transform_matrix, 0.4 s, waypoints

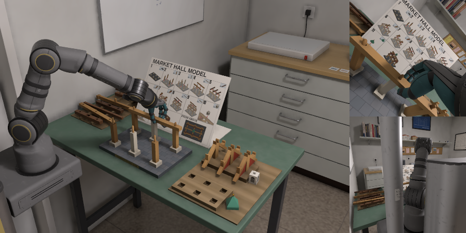R 470 -222 131, 10 5 -99, 100 -1 10, 28, tips 13 19 105, 18 60 106, 3 60 106. Base. Camera -450 -1029 803, 69 54 -48, 61 -79 0
matrix: 0.000 0.995 0.097 0.470 0.998 -0.006 0.054 -0.222 0.055 0.097 -0.994 0.131; gripper: 0.028; thumb: 0.013 0.019 0.105; index: 0.018 0.060 0.106; middle: 0.003 0.060 0.106
base: 0.000 0.000 0.000

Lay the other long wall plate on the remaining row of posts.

matrix: 0.000 0.995 0.098 0.470 0.999 -0.006 0.054 -0.221 0.055 0.097 -0.994 0.143; gripper: 0.029; thumb: 0.013 0.018 0.105; index: 0.018 0.061 0.106; middle: 0.004 0.060 0.106
